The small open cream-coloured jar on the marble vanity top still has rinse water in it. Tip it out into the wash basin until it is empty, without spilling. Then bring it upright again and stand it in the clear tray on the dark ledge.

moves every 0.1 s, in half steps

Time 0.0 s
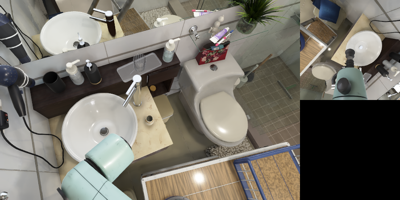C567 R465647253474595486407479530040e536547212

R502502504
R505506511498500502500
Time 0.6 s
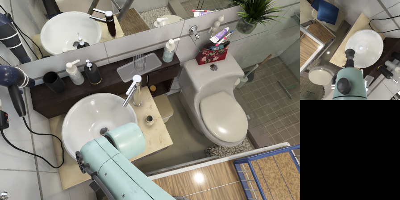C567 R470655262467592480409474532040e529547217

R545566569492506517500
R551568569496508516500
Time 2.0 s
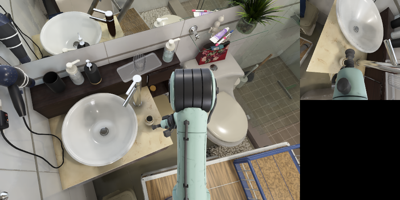C567 R510713307421560491444433549040e524592299

R549584549504510524500
R545586549504510524500
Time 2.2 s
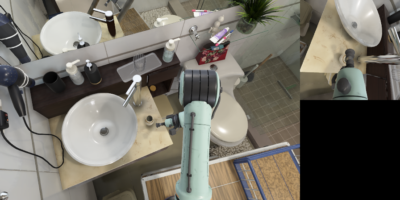C567 R515722313415552495452427550040e533605307

R541588548504510522500
R537590550504510520500
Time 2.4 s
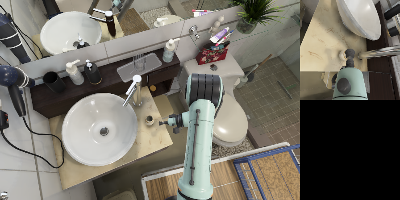C567 R520732318411545499461423550040e541618312

R529592551504510520500
R523592551504510520500
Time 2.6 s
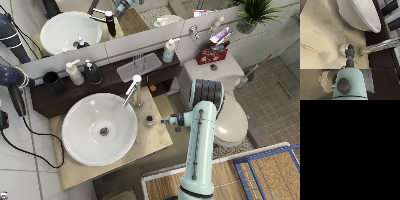C567 R522742323407537503469419550040e548631314

R515588548504508519500
R510570539503506514500
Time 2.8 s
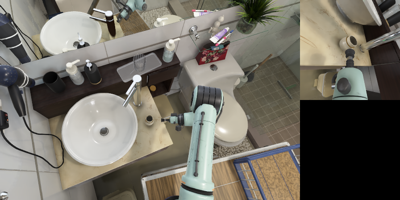C567 R524751328405531505476417550040e553644315

R503548526501506510500
R503526514502504504500
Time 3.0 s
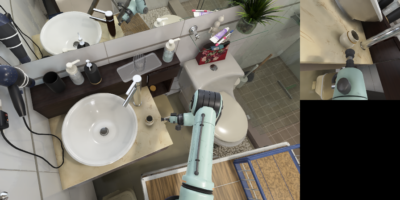C567 R524755330404528507479416550040e555652315

R501510506
hold
hold
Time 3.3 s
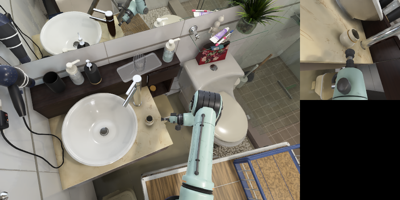C567 R524755330404528508479415549040e556653315

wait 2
R502504504
hold
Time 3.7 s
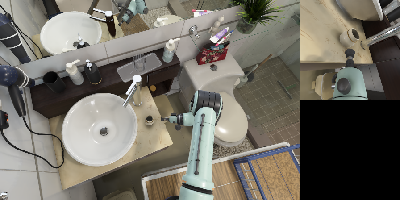C567 R524756331404528508479415549040e556653315

hold
R500504502
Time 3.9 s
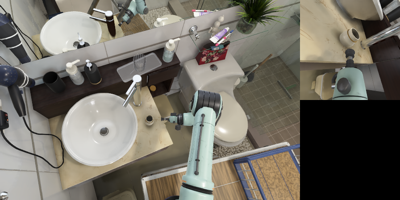C567 R524756331404528508479415549040e556653315

R488508499
R474514497500500500460
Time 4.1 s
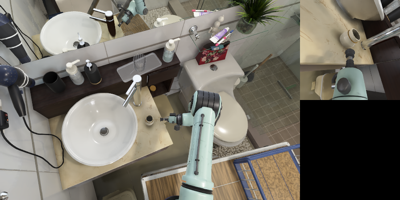C567 R522757330404528508479415549040e555653315

R464518496
R460518498
